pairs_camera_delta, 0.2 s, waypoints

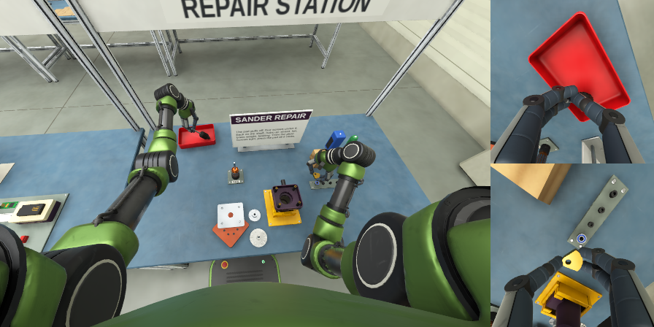R 319 51 780, 2 54 84, 71 59 -39, 21, tips 0 -21 145, 12 18 146, -12 18 146. L -278 -186 923, 2 63 78, 51 -68 54, 0, tips 0 5 145, 12 -1 143, -12 -10 146. Base. Head -4 58. Camera 784, 0 -53 -85

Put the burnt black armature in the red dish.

R: position x=+0 y=+0 z=+1 rotation rx=+0.0 ry=-0.2 rz=-0.3 grip=-15 thumb thumb_x=+0 thumb_y=+16 thumb_z=-6 index index_x=+0 index_y=-17 index_z=-7 middle middle_x=+0 middle_y=-13 middle_z=-5 | L: position x=-29 y=+23 z=+27 rotation rx=+0.5 ry=+0.6 rz=+0.3 thumb thumb_x=+0 thumb_y=-14 thumb_z=-7 index index_x=+0 index_y=+8 index_z=-4 middle middle_x=+0 middle_y=+22 middle_z=-12 | base forward=+0 left=+0 turn_left=+0.0 | head pan=-0.1 tilt=+0.0
